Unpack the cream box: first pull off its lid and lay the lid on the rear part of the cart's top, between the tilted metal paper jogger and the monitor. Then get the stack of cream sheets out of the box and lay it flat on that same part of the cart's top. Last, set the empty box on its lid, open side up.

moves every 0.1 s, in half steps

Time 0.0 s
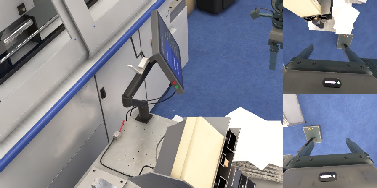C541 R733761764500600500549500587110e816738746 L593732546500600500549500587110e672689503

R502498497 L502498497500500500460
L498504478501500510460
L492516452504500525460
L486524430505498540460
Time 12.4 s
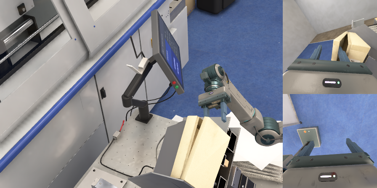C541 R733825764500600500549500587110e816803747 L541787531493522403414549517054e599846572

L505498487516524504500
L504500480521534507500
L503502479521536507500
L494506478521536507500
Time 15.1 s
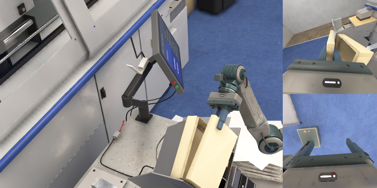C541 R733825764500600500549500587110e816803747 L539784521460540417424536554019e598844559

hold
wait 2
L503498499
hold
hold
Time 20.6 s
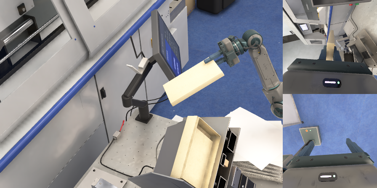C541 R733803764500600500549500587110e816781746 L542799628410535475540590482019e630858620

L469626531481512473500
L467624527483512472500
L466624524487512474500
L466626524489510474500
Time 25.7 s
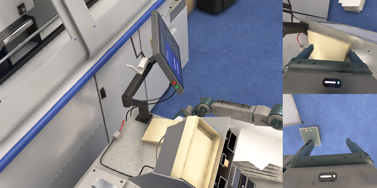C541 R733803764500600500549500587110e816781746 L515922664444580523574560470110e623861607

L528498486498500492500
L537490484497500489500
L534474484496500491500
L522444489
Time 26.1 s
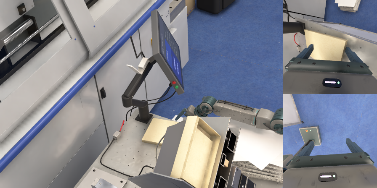C541 R733803764500600500549500587110e816781746 L520921662448583521577556469110e627868605

L512422495
L504434497
hold
L500490496
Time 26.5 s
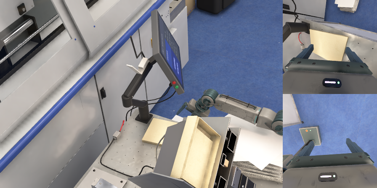C541 R733803764500600500549500587110e816781746 L521911661449584520577555468110e628869605

L499496497
hold
hold
hold
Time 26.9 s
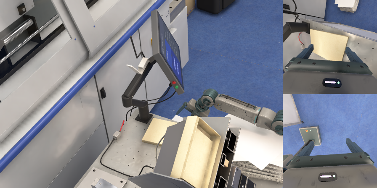C541 R733803764500600500549500587110e816781746 L521910661449584520578555468110e627869605

L526466489498496487460
L548434479496494475460
L557408459496492470460
L551400441499492472500
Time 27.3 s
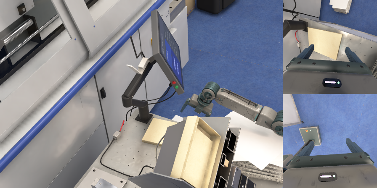C541 R733804764500600500549500587110e816781746 L528899657460590517585544470096e628870604

L533396429503490479460
L517390427507490483460
L503386433510490490461
L494382437513490493500
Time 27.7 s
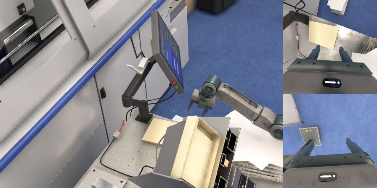C541 R733803764500600500549500587110e816781746 L531880645467592519590537478054e623868598

L485378444515488497500
L481376448517486498500
L477376451519484499500
L473376450522482501500
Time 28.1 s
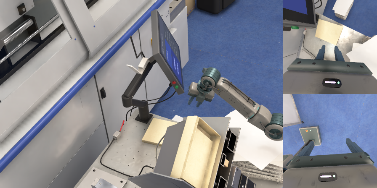C541 R733803764500600500549500587110e816781747 L528859636466590525592538490031e616861591

L470376451524480502500
L469378453526478503500
L470378451528476504500
L468380450531474506500
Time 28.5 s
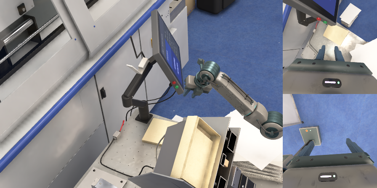C541 R733803764500600500549500587110e816781747 L522837628460585534591540509031e608851585

L469384449534472505500
L470392447534472505500
L473400446534472505500
L475406445533472507500
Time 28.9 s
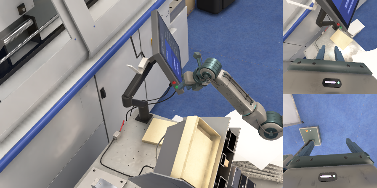C541 R733803764500600500549500587110e816781747 L516818619450575543586538533031e604842576

L480412445535470508500
L484418443535470508500
L488422443535470508500
L490422440534470509500
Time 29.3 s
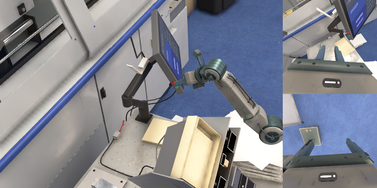C541 R733803764500600500549500587110e816781747 L513804609438563547576532556031e602839568

L495422438533470511500
L501422436533472511500
L507418433533472511500
L514414430533472511500
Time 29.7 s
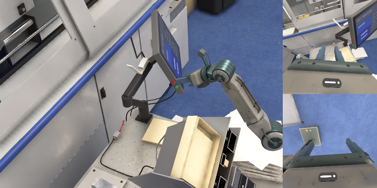C541 R733803764500600500549500587110e816781747 L513790598426549546562524575031e601838559

L522406423533472511500
L529402420534472509500
L533398415530474508500
L535398416528476504500
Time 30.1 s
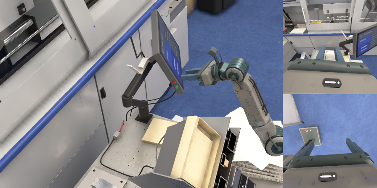C541 R733803764500600500549500587110e816781747 L518772584416536541547511587031e601835549

L536398415525478500500
L534402414524480495500
L535404412523482492500
L536404410522484489500
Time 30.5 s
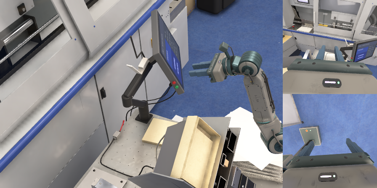C541 R733803764500600500549500587110e816781746 L524755569413533536537496593031e600824542

L538406411519486486500
L538408411519488483500
L539408414520492481500
L540408415521494479500
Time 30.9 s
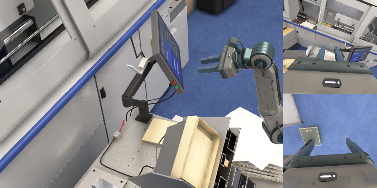C541 R733803764500600500549500587110e816781746 L530739553414538534529481594031e600807540

L543408414521494479500
L541414418517494482500
L529440443511496488500
L516470472
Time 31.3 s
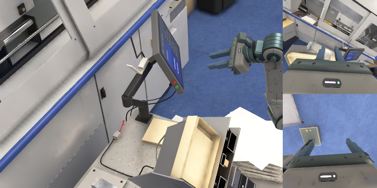C541 R733803764500600500549500587110e816781747 L537725541418543536524469592031e603788539

hold
hold
hold
hold
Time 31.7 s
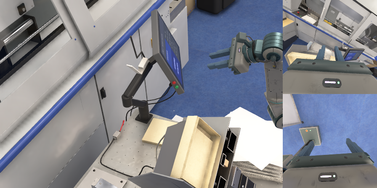C541 R733803764500600500549500587110e816781746 L536726541418544536524469592031e603787539

hold
L506496497
hold
L503498499
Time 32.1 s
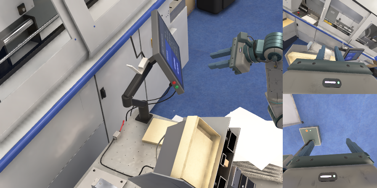C541 R733803764500600500549500587110e816781747 L537725540417543536524469592031e603787539

hold
hold
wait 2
R504500497 L504500497
R501506498e498504499 L504506497e500510500
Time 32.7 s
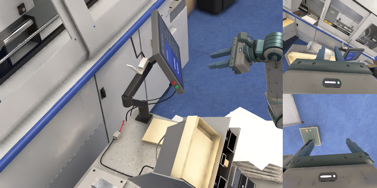C541 R733803764500600500549500587110e816781747 L537725541417543536524469592031e603787539

R501516498e499512497 L503516499e500520500
R503528499e499522497 L501528498e499530502
R503538499e499534497 L501538498e501540503
R503548499e499550502 L501546498e500550500
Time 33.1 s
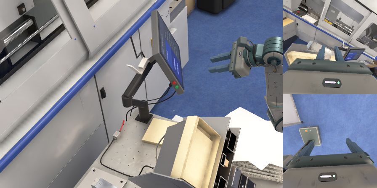C541 R733808764500600500549500587110e816786747 L537730541417544536524469592031e603792538

R504556497e497568510 L503554499e497560496
R504556497e497570510 L504556497e498560495
R503552499e498558503 L503552499e499556497
R503548499e500546500 L503546499e500550500
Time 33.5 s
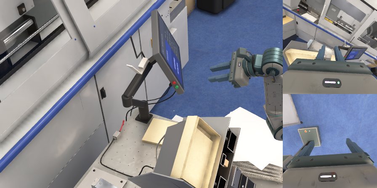C541 R733818764500600500549500587110e815798748 L537740541417543536524469592031e603802538

R504548497e500544500 L504546497e500550500
R504548497e500546500 L504548497e500550500
R503546499e502542497 L502546497e500548500
R503548499e500546500 L501546498e500550500
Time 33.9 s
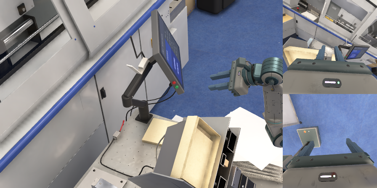C541 R733827764500600500549500587110e815807748 L537749541417543536524469592031e603811538

R503546499e501544498 L501546498e499548502
R503546499e501542498 L503546499e499548502
R503548499e500546500 L503546499e500550500
R502548497e500546500 L504546497e500550500
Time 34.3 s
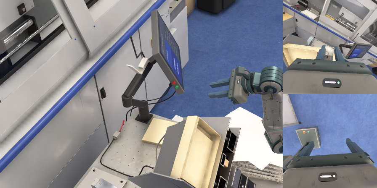C541 R733836764500600500549500587110e815816748 L537758541417543536524469592031e603820538

R502546497e501542498 L503546499e500548500
R503544499e502538497 L503544499e499546502
R503546499e501542498 L501544498e499548502
R503548499e500548500 L502546497e500550500
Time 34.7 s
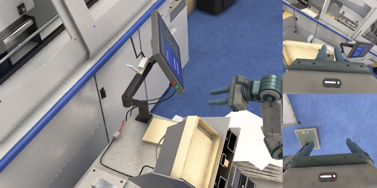C541 R733845764500600500549500587110e815825748 L537767541417543536524469592031e603828538

R503546499e501542498 L503544499e500548500
R503544499e501542498 L503544499e500548500
R503544499e501542498 L503544499e500548500
R504546497e500548500 L502546497e500550500
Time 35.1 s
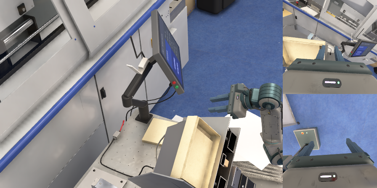C541 R733853764500600500549500587110e815833748 L537775541417543536524469592031e603837538

R504546497e501544498 L502546497e500550500
R501546498e501542498 L501546498e499548502
R501544498e501540498 L503544499e499546502
R503544499e501540498 L503542499e499546502
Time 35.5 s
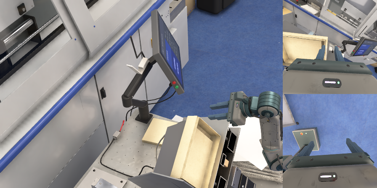C541 R733862764500600500549500587110e815842748 L537784541417543536524469592031e603846538

R503540499e502528492 L503538499e500542504
R503532499e504512484 L503530499e502532508
R503520499e503502486 L503520499e502522505
Re502502492
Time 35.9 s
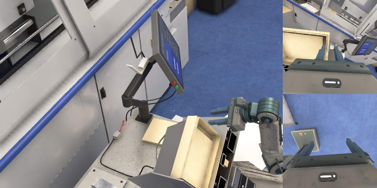C541 R733868764500600500549500587110e816846747 L537790541417543536524469592031e603852539

hold
hold
hold
L486508504
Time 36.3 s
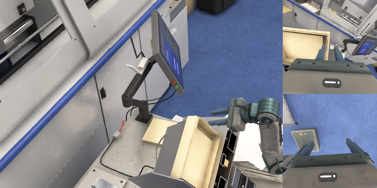C541 R733868764500600500549500587110e816846746 L537790541417543536524469592031e603852539

L469516510
L459524516
L456524517502500501500
L458524518
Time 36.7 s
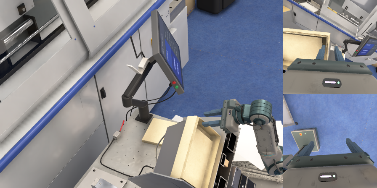C541 R733868764500600500549500587110e816846746 L531794543418543536524469592031e602854540

L460522514
L470518501
L482512488500498500500
L493506484
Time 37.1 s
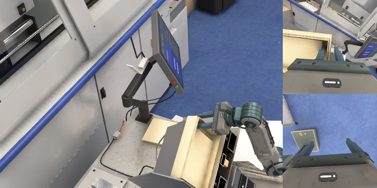C541 R733869764500600500549500587110e816846746 L524798545417543536524468592031e602856540

L498500487
L499494490
L500488488
L512484479498496499500
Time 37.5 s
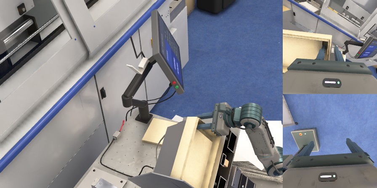C541 R733869764500600500549500587110e816846746 L524797544417543536524468592030e602856540

L527480472496492500500
L538478464492486498500
L540480461489482499500
L532486463484474496500
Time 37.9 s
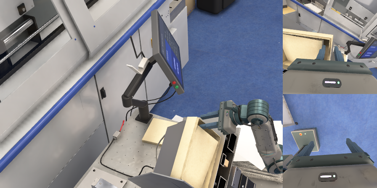C541 R733869764500600500549500587110e816846746 L530794540416546529517472594030e602853541

L521490466481468494500
L514494471479464493500
L511496472478462495500
L509498471476460494500
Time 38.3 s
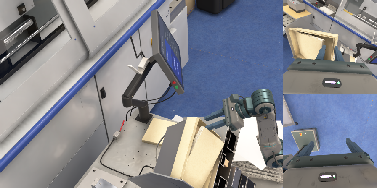C541 R733869765500600500549500587110e816846746 L533792536414551506497483599030e602850547

L507500472476460494500
L506502473477460492500
L503502474477462492500
L501504473477462492500
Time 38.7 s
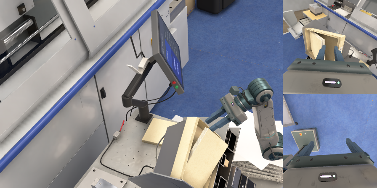C541 R733869765500600500549500587110e816846746 L535792532418554479473498596030e601849555

L500504475476462494500
L498504474476462494500
L497506476476462494500
R498496495 L497504476476462494500
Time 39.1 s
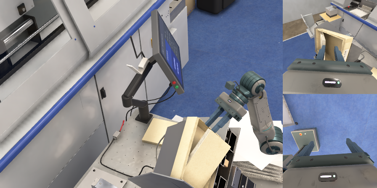C541 R734869765500600500549500587110e816846746 L535792529428552453452513587030e601849563

L496504477476462494500
L498504478479462493500
L497504480479462493500
L497504480476462494500
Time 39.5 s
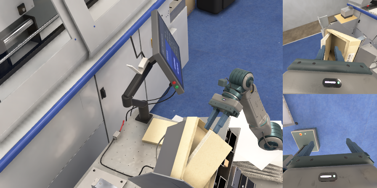C541 R733869764500600500549500587110e816846746 L536792527445547431434526571031e601849568

L498504483476462494500
L502502488476464494500
L506502494481468494500
L508500498486480497500
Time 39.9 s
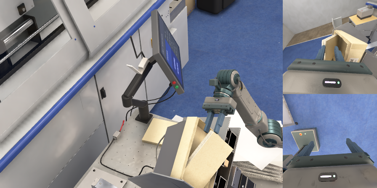C541 R733869764500600500549500587110e816846746 L536793525464538415422538550031e602849572

hold
L505496498
hold
hold
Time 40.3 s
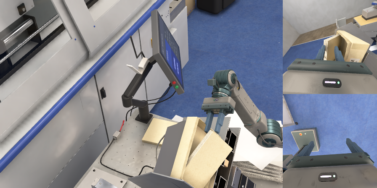C541 R733869764500600500549500587110e816846747 L537793525467535412420540546031e601850573

hold
hold
L501500498
L499502497
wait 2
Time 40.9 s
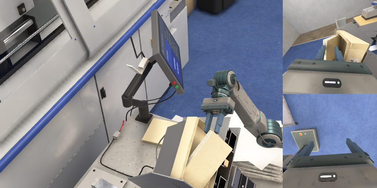C541 R733869764500600500549500587110e816846746 L536793525467535412420540546031e601850573

hold
hold
L512496491506508501500
L520494484511518504500
L519500478518526505500
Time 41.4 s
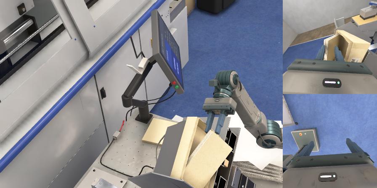C541 R733869764500600500549500587110e816846746 L537793525463538415422538550031e601851572

L508510477519532506500
L495520476522534505500
L486526476521536507500
L480530475522536505500
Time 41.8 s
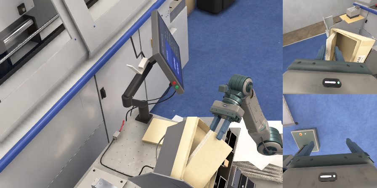C541 R733869764500600500549500587110e816846746 L537796521446546430433527569031e600854564

L478530474521534507500
L486520481516524504500
L494510490
hold
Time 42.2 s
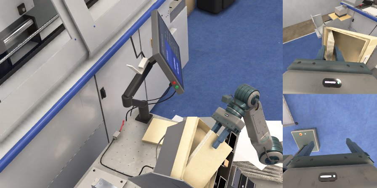C541 R733868764500600500549500587110e816846746 L534800517434550444445518581031e599857556

L502498501500500500469
hold
hold
hold
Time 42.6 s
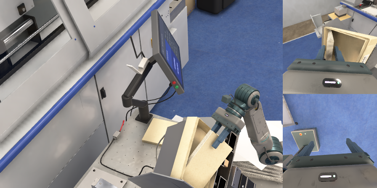C541 R733869764500600500549500587110e816846746 L534800518434550444445518581031e599858556

hold
hold
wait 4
L502496501
hold
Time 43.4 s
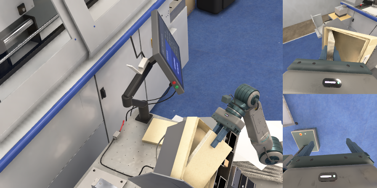C541 R733868764500600500549500587110e816846746 L534800518434550444444518581016e599857556

hold
L506488506
L512478511
L524468515497496501500
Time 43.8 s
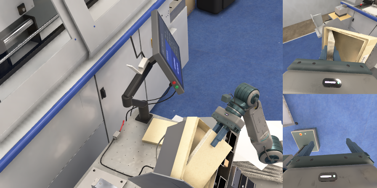C541 R733868764500600500549500587110e816846746 L534799519435551444445518581016e600856557

L534466512491488500500
L539464508485480498500
L538470501483476497500
L528478499489482499500
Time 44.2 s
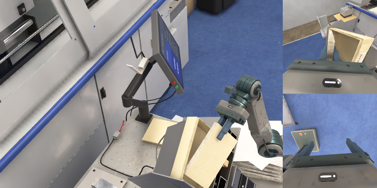C541 R733868764500600500549500587110e816846746 L540794520442548434437524574016e600853563

hold
L505494498497498501500
hold
hold
